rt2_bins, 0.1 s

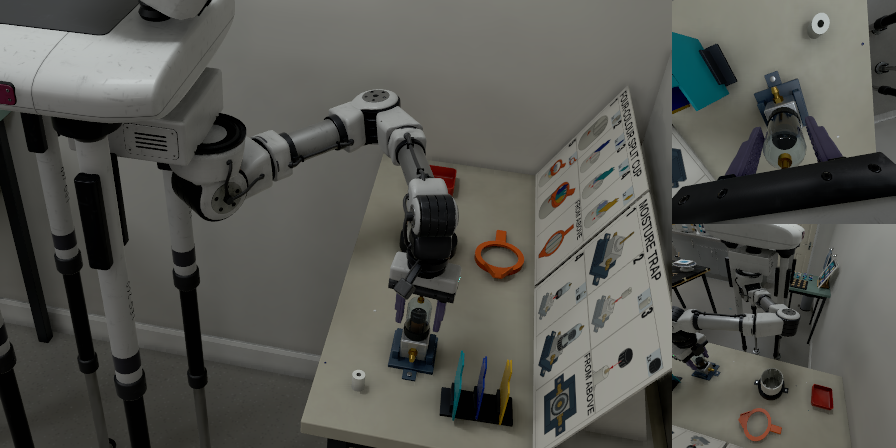R 633 -82 85, 0 1 -100, -99 12 1, 55. Base. Camera 635 -1119 1037, -12 80 -59, 98 18 4

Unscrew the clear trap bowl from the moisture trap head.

0 128 128 128 127 128 86 127 128 128 128
